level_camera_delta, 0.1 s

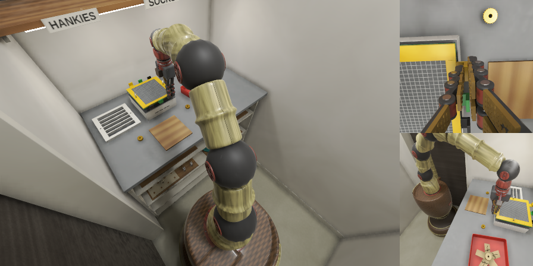R -162 590 707, -1 100 1, 65 1 -76, 5. Base. Camera 1513, 0 80 60, 100 0 0

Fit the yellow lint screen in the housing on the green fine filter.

R500501500501500500540 B500500500
